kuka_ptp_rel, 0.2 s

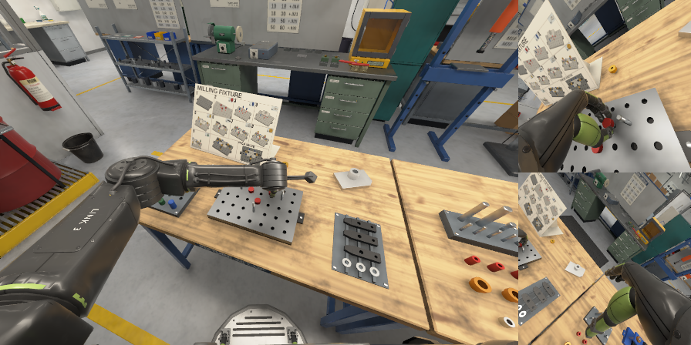R joints 32 111 13 95 111 -96 10, 310 -471 476, 0 0 -100, 100 0 0, 96, tips 15 -12 123, 21 106 124, 4 106 125, -13 107 122, -28 104 102. L joints 77 9 -95 93 40 -83 90, 499 -57 58, 0 1 -100, -100 0 0, 14, tips 15 -33 124, 24 -61 125, 5 -62 125, -10 -43 56, -22 -42 51. Torso joints 462. Base. Head -1 46. Camera 103 -5 571, 69 -1 -72, -2 -100 0

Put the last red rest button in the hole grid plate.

L: PTP_REL {A1 -0.20, A2 -0.05, A3 -0.11, A4 -0.14, A5 -0.21, A6 0.15, A7 0.06}
L: GRIP(0.0)
